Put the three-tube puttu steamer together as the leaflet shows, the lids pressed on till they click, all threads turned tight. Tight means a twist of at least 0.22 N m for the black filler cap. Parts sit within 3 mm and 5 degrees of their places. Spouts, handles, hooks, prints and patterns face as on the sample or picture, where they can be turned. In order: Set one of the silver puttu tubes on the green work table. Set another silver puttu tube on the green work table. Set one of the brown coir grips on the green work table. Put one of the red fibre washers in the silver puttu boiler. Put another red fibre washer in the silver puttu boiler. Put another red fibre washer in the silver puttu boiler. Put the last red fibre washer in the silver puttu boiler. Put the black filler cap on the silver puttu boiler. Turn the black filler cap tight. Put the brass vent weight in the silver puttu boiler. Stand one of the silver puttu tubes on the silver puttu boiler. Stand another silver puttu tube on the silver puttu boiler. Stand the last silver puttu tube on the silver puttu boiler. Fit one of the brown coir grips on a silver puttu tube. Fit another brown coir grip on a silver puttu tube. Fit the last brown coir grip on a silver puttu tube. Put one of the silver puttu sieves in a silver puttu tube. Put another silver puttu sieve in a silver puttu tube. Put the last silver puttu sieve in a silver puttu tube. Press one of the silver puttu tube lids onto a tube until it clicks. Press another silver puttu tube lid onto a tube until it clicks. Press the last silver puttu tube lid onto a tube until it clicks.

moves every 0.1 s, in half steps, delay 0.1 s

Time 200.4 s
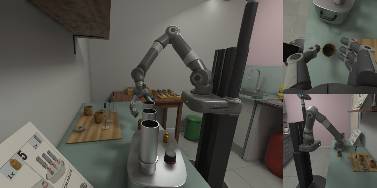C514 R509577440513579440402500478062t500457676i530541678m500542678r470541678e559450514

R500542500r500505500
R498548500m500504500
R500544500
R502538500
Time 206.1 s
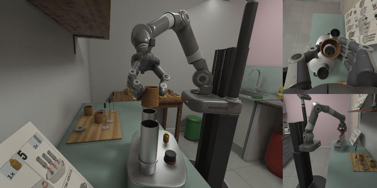C514 R512525363514574434402499479058t500460676i530536678m500541679r470536678e562437478

hold
hold
R497510506492500499500
R495518513486500499500
R495518511490500499500
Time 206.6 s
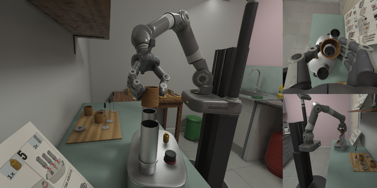C514 R512526363514572432402499479058t500460676i530536678m500541679r470536678e561438479

R500514504
R502514498
R500510500
R500506500
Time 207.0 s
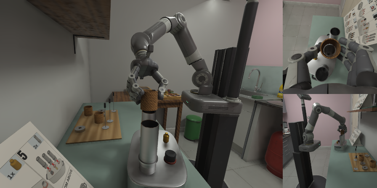C514 R512530364514569429402498479058t500460676i530536678m500541679r470536678e558440483

R502502498
R502500496
R501500494502500500500
R501502492510500503500
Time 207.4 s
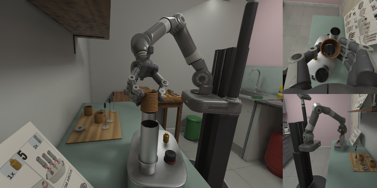C514 R512530364514569429402499479058t500460676i530536678m500541679r470536678e558440482

R503504490519498504500
R503506492520500504500
R500506496517500504500
R500504498508500503500
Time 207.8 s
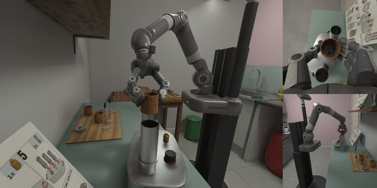C514 R512531362513577437402499478058t500460676i530536678m500540679r470536678e560438475

R500502500
hold
hold
R500502500t500506499i500499500m500493499r500498500
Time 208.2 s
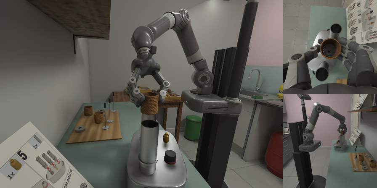C514 R512532362512579440402498478058t500460676i530536678m500540679r470536678e561438473

R502504500t500518496i500492499m500486497r500492499
R502510500t500532490i500484497m500479495r500484497
R502518500t500540485i500481495m500472493r500481495
R502530500t500537486i500484495r500483495
R502542500t500535487i500485496
